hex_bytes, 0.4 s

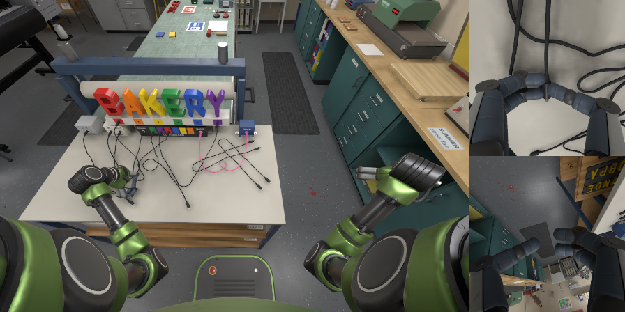R 485 585 319, -11 86 49, -98 -19 11, 18, tips 0 -18 130, 12 17 130, -12 17 130. L -452 743 334, 6 100 -1, 23 0 97, 2, tips 0 9 125, 12 -10 130, -12 -10 130. Base. Head 0 55. Camera 747, 0 82 57, 100 0 0

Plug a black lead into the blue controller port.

800800800800800800DB78008008008008008008008008008018125CA8048958BAFFF800800800800800800800800800800800800800800
